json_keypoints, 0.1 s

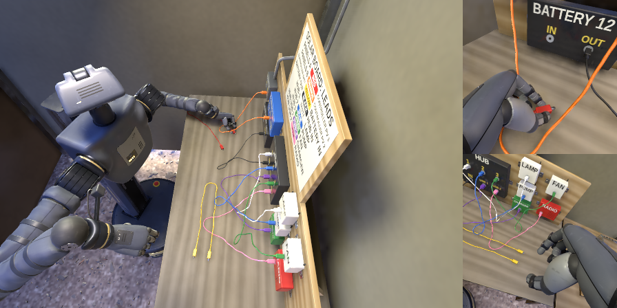R 386 -287 362, -7 25 -97, 96 26 0, 24, tips 15 20 125, 15 74 125, 7 43 74, -10 40 66, -21 39 60. L 386 462 14, 58 -32 -75, -48 -88 0, 1, tips 16 -35 125, 16 -58 126, 6 -43 72, -10 -41 64, -21 -39 58. Base. Camera 670 -404 1116, -17 53 -83, 93 37 5
{"right": {"points": [394.1, -316.9, 478.4, 365.1, -292.8, 362.4, 407.2, -281.3, 362.4], "thumb": [15.1, 19.9, 124.7], "index": [15.1, 73.6, 125.4], "middle": [6.7, 43.3, 74.4], "ring": [-9.9, 39.8, 66.0], "little": [-21.0, 38.9, 59.6]}, "left": {"points": [317.0, 500.3, 104.2, 381.3, 452.8, 14.1, 391.3, 471.0, 14.0], "thumb": [15.9, -34.7, 124.9], "index": [15.7, -57.6, 126.3], "middle": [6.0, -43.4, 72.5], "ring": [-9.5, -40.6, 64.2], "little": [-21.1, -39.2, 57.7]}, "base": [0.0, 0.0, 0.000]}

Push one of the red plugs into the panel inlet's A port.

{"right": {"points": [394.6, -316.5, 478.4, 365.6, -292.4, 362.5, 407.6, -281.0, 362.5], "thumb": [15.2, 19.7, 124.6], "index": [15.1, 73.5, 125.4], "middle": [6.6, 43.4, 74.6], "ring": [-10.0, 39.9, 66.3], "little": [-20.8, 39.5, 59.5]}, "left": {"points": [316.5, 500.6, 101.7, 380.5, 453.1, 11.4, 390.1, 470.7, 11.2], "thumb": [18.9, -69.8, 108.1], "index": [22.9, -23.6, 107.9], "middle": [6.0, -43.4, 69.6], "ring": [-10.0, -40.6, 61.3], "little": [-20.4, -40.2, 55.4]}}
